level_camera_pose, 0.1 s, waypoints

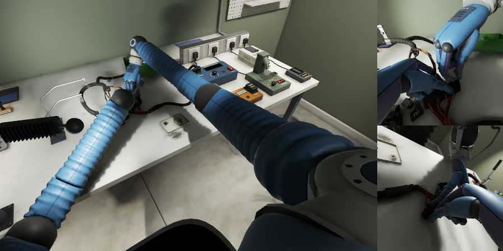R -259 587 794, -3 100 -4, -38 -4 -93, 0, tips 16 31 144, 15 52 141, 6 32 77, -9 31 70. L -267 602 751, 27 79 55, 85 7 -52, 1, tips 23 -36 145, 14 -65 142, 7 -38 68, -10 -36 57. Camera 638, 0 71 70, 100 0 0
R435647448497600496462496407000t500500500i500500500m500500500r500500500 L433650438527579555585507448001t500500500i500500500m500500500r500500500

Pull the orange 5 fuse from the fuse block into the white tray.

R435648448498600496462496407000t500528496i503479489m501502500r500501497 L434657438528579555586505449000t496458489i507553471m501502498r500500501
